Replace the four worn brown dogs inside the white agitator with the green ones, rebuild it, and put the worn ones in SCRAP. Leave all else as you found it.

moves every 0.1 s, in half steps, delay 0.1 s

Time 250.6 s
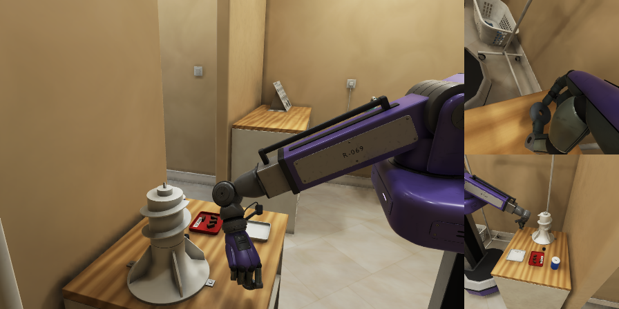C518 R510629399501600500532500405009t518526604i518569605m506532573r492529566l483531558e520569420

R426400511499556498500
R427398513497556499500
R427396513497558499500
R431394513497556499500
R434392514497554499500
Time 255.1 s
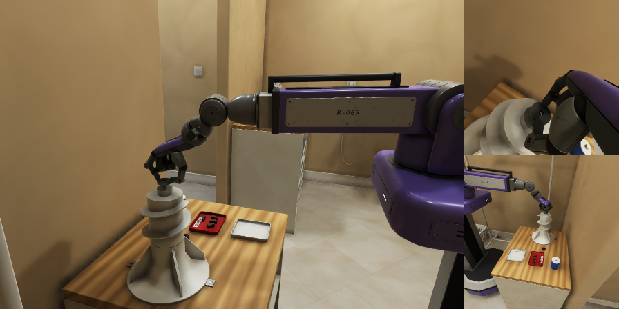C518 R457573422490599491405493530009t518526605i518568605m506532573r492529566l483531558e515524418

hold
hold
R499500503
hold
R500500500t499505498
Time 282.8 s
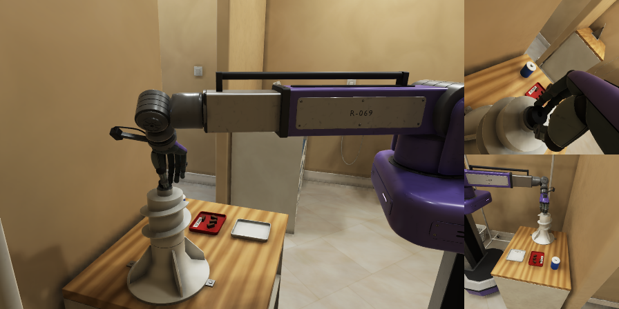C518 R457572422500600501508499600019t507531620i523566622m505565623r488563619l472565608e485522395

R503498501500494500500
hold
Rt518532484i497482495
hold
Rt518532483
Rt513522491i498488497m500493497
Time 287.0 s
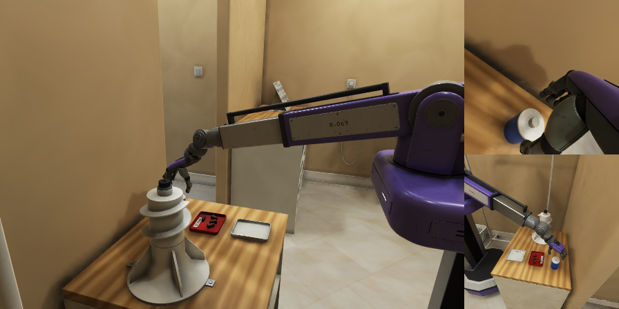C518 R449617506500600500405500531073t515503622i521592622m504592623r488592620l472592603e496560487

R500516504
hold
hold
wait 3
R504498498
hold
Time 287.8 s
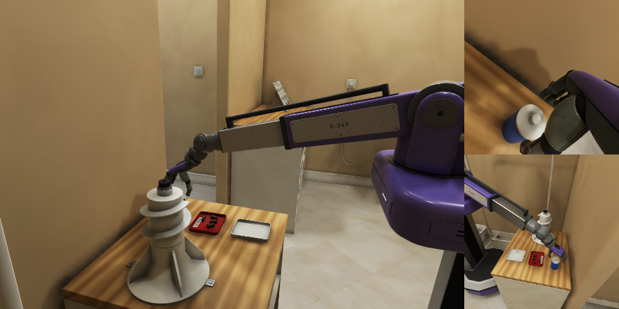C518 R448619507500600500404500530073t515503622i521592622m504592623r488592620l472592603e496562488

hold
hold
R500516500
R500534500
R503542501
R503542501
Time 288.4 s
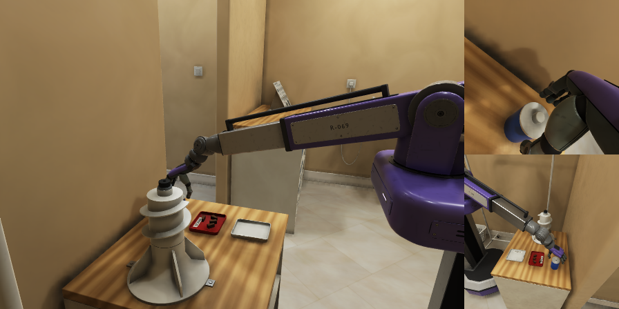C518 R448624507500600500404500530073t515503622i521592622m504592623r488592620l472592603e496567489

R502542499
R500534500t500502500i500498500m500498500r500499500
R502520499t500505500i500495501m500495500r500496500l500497501
Rm500495500
Rt500504500i500494500m500495500r500496500
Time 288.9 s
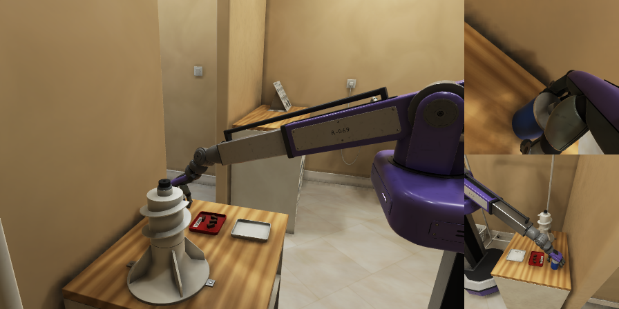C518 R449633507500600500404500530069t515505622i521589623m504590623r488591620l472591603e495574489

Rm500495500r500496500
Rt500502500i500497500m500495500r500496500
Rt500502500i500495500m500495500r500496500l500504499
Rt500503500i500494500m500495500r500495500
Rt500503500m500495500r500495500
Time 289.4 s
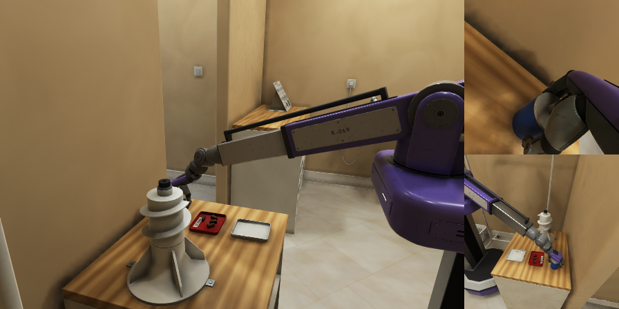C518 R449633507500600500405500530057t515510622i521582623m504582623r488585620l472590604e495574489

Ri500495500m500495500r500495500
Rt501510499i500495500m500498500r500494500
Rt502531493i499485498m500493498r500494500l500499501
Rt505548482i499475495m500487496l500498501
Rt505550479i499471493m501484495l500497501
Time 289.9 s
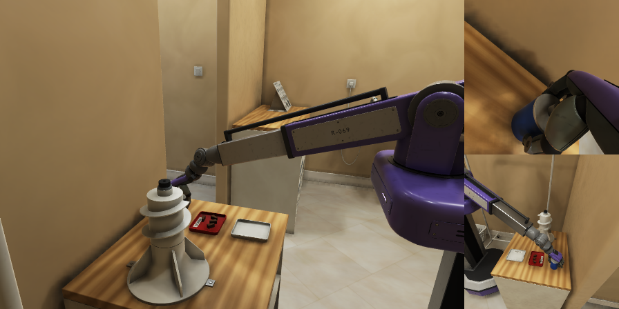C518 R449633507500600500405500530051t515512622i521578623m504579623r488576620l472593603e495574489

R502494499t505549479i499468492m501481495r500499500l500497501
R503474497i499467492m501480495r500498500
R503450488l500501500
R504432461t505548478l500501500
R506422436i498467492r500492498
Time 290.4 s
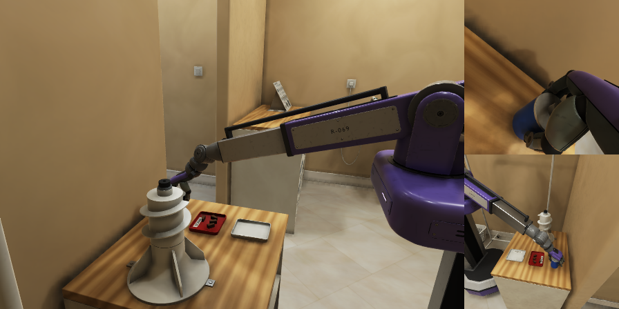C518 R449628506500600500404500530049t515515622i522579623m504580623r488574620l472590604e496569488

R509414417l500498501
R509412413
R510410410
R510408410r501495499l501497501
R510408410
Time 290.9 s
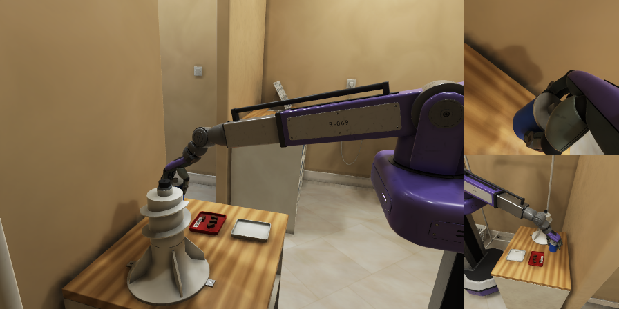C518 R451603483500600500405500530049t515515622i522579623m504580623r487571619l472588605e501546464

R510410410
R510410410t505549477l500497501
R510410410
R509410413498500501500
R509410413l500497501
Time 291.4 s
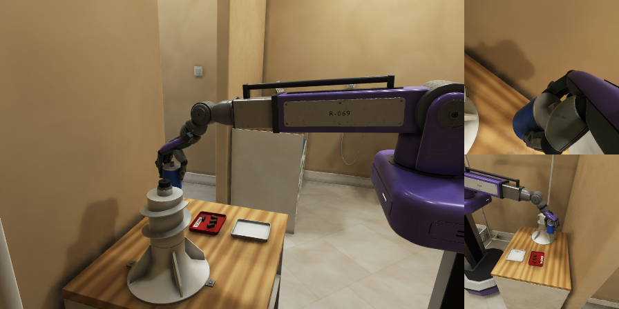C518 R453580459500600500405500530049t516515622i522579623m504580623r487571619l472584606e505526443

R511410412
R509414413
R510422419m501479494l500497501
R508434424
R509464426
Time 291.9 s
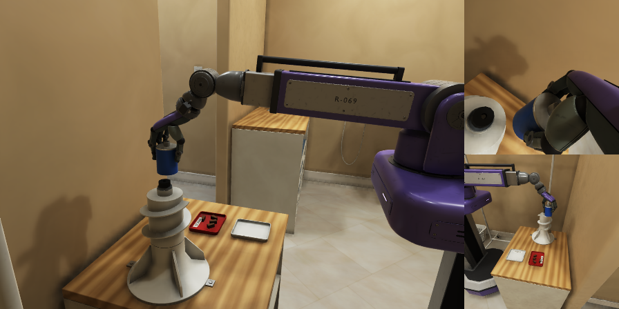C518 R455559438499600500405500530049t516515622i522579623m504580623r487571619l472581607e508511428

R508492429t504549477l500497500
R506514445
R503528468l500496500
R502532486
R504530498
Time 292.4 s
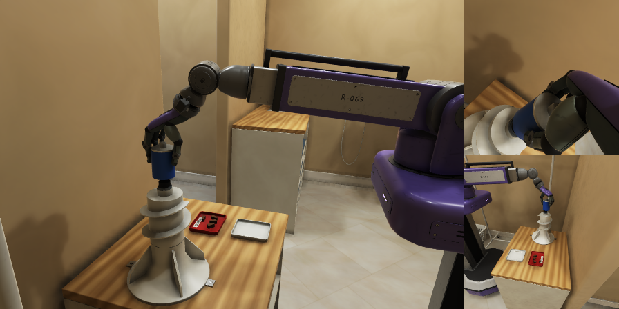C518 R457558422500600500405500530049t515515623i522579623m504580623r487571619l472576607e510510415

R503516501
hold
hold
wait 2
R502498504
R502498505
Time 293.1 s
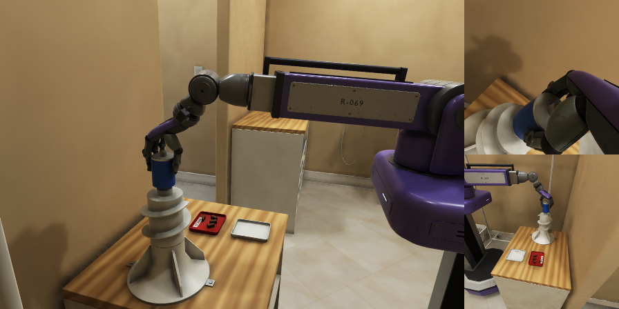C518 R457562421500600499405500530049t515515623i522579623m504580623r487571619l472574607e510513414

hold
hold
hold
R503498501499500498500
R503500501496500495500
R501502502496500495500
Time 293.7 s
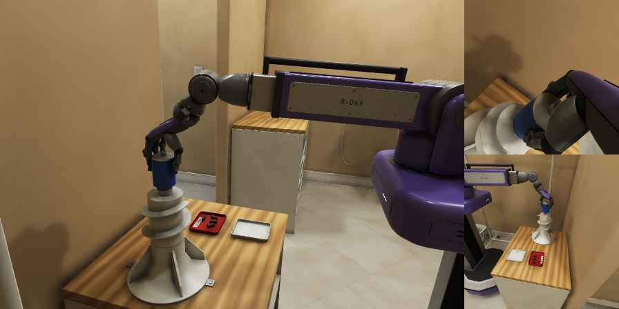C518 R457562421501600499405501530049t515515623i522579623m504580623r487571619l472574607e510513415

R501504502
R503508501
R503510501
R500510500
R500508500
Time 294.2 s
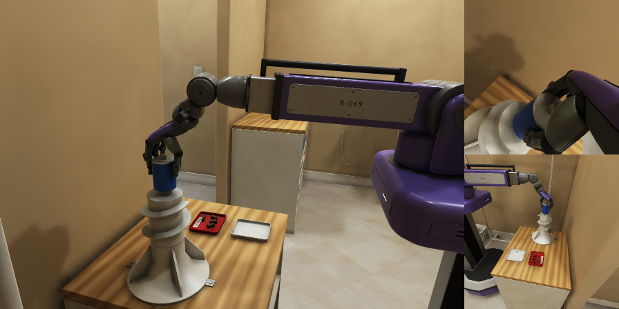C518 R457565421502600497405503530049t515515623i522579623m504580623r487571619l472574607e509515416

R503508501
R503508501
hold
hold
hold
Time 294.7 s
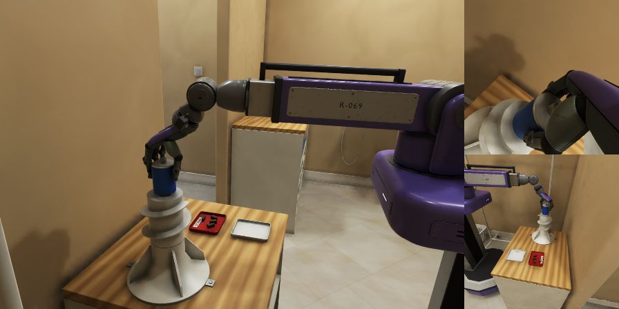C518 R457567421502600497405503530049t515515623i522579623m504580623r487571619l472574607e508517416

R503506503
R503514503
R501518502t503549477i498466492r501496500
R501518502
R501522502
R501528502t506549477i498468493m500482496r500497499
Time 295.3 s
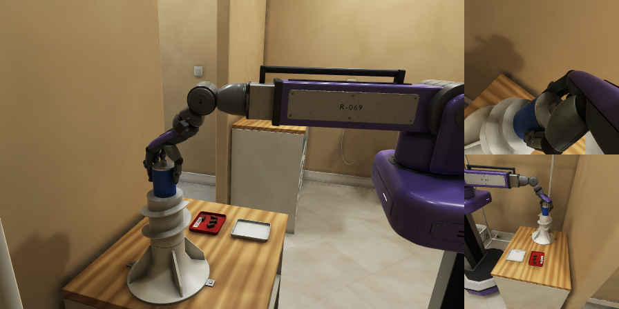C518 R457570421502600497405503530048t515516622i522579623m504580623r488571620l472574607e508519416

R501526502
R502520504
R500508504r501494499
R500498504
R502496504
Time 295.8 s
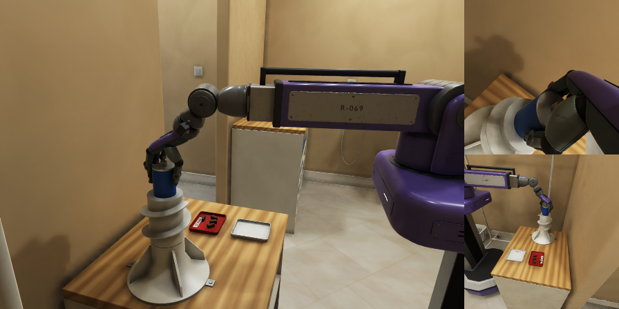C518 R457570421502600498404502529048t516516622i521579623m503580623r487571619l472574607e508520415

Rr501496499
hold
hold
R502496504
R502494504
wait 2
R503498501500500500500
hold
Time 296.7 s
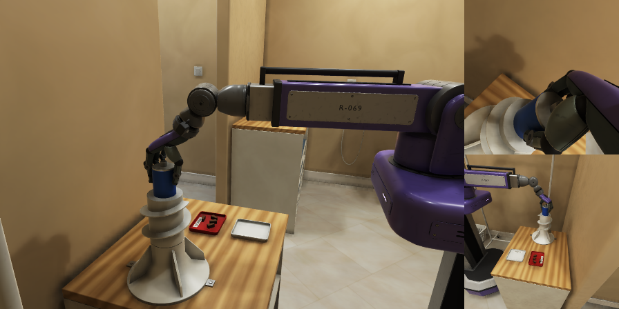C518 R457570421502600498404503529048t516516622i521579623m503579623r487571619l472574607e509519415

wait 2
Rt502532490i499480497m501489498r500497499
Rt500506499i500497500m500498500r500499500
Rt500499500i500501500m500501500r500501500l500501500
hold
Rt500500499i499500500m500501500r500501500l500502500
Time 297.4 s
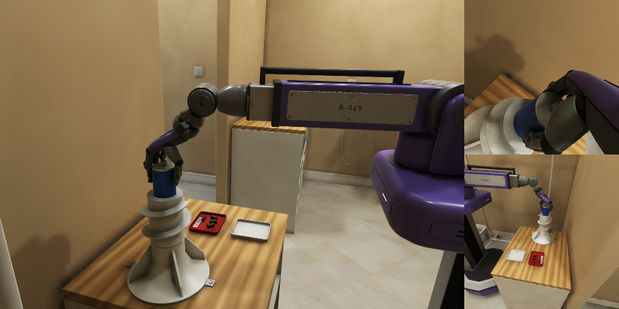C518 R457570421502600498404503529053t516513623i522581623m503581623r487573619l472575607e509519415

Ri499500500r500501500l500502500
Rt500497499i500503500m500504500r500505500l500504500
Rt500494500i500508500m500508500r501513500l501507499
Rt499490500i500512499m501510500r501514500l500512497
Rt499492500i500511498m501510499r500513500l500512496
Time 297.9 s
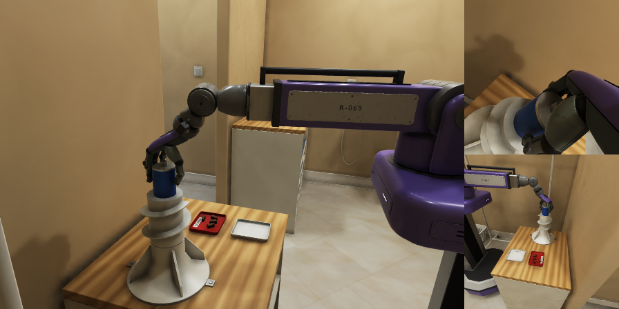C518 R457570421502600498404503529063t516509622i521587623m503587623r488582620l473581606e509519415

Rt499493500i500509498m501510500r500510500l500511496
Rt500493500i500508498m500510500r500510500l500509496
Rt500495500m500506500
Ri500502500m500502500
R501490502t500496500i500503499m500502500r500504500l500503499
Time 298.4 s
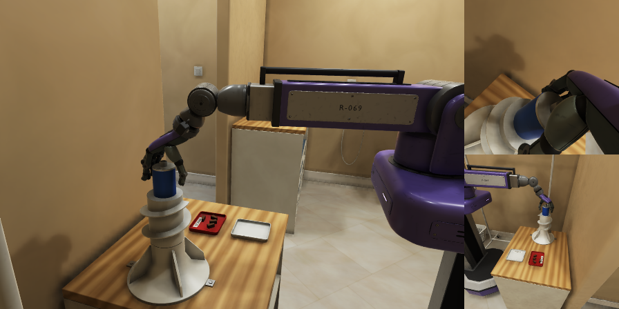C518 R457570421502600498404503529087t515498622i521601620m504601623r488597620l472597601e509519415

R502466504500502500500t500493500i500503499m500504500r500507500l499504498
R504442509t500493500r500504501l499504498
R512426521r500502500
R522422540r500502500
R536432565
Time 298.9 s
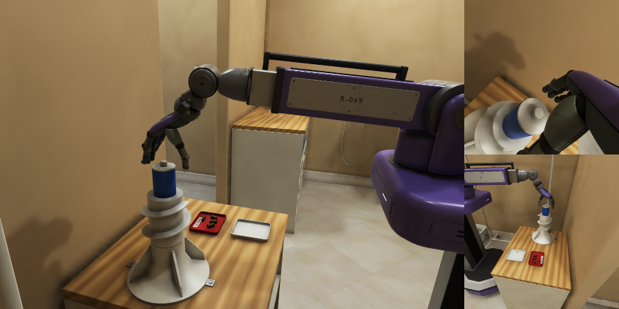C518 R458557424502600498405503530093t515490622i521603619m504605623r488603620l471601599e509511417

R543450582
R542460580
R537468569
R528476549
R518484531
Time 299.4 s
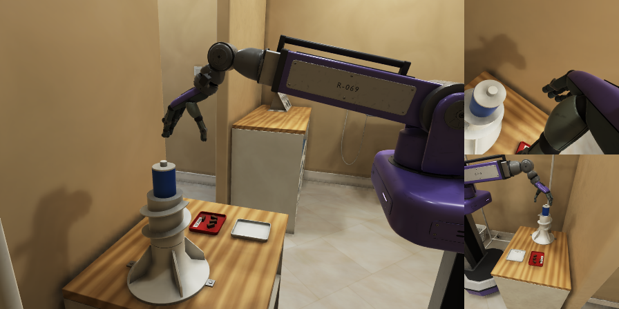C518 R469545443502600497405503530093t515490622i521603619m504605623r488605620l471601599e519499433

R508492514
hold
hold
hold
hold
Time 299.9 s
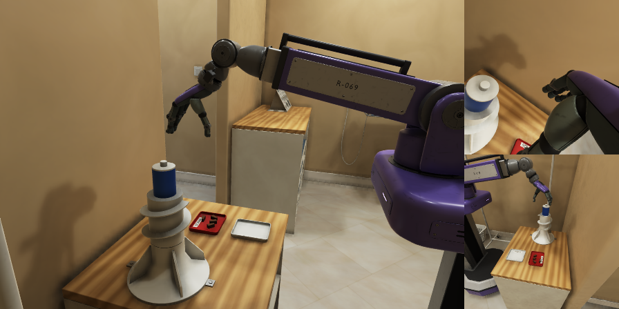C518 R470544445502600498405503530093t515490622i521603619m504605623r488605620l471601599e520499434

hold
hold
hold
hold
hold
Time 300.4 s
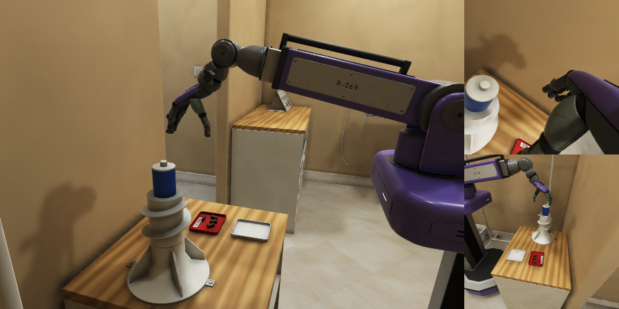C518 R470544445502600498405503530093t515490622i521603619m504605623r488605620l471601599e520499434

done
